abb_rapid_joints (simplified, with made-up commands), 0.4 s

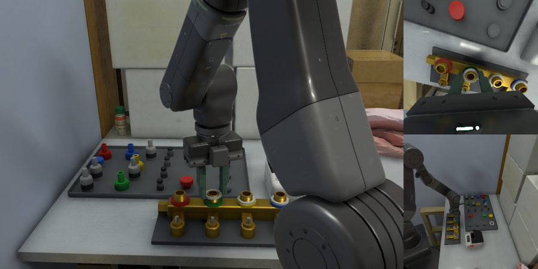R joints -13 31 112 0 38 14, 422 18 824, -1 0 -100, -1 -100 0, 35. Torso joints 390. Base. Camera -186 249 1228, 87 -30 -39, -33 -94 -1
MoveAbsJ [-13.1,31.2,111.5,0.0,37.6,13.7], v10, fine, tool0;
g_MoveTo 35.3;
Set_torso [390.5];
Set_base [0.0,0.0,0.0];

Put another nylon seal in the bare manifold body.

MoveAbsJ [-13.1,33.9,112.1,0.1,34.4,13.7], v40, fine, tool0;
g_MoveTo 1.2;
Set_torso [389.6];
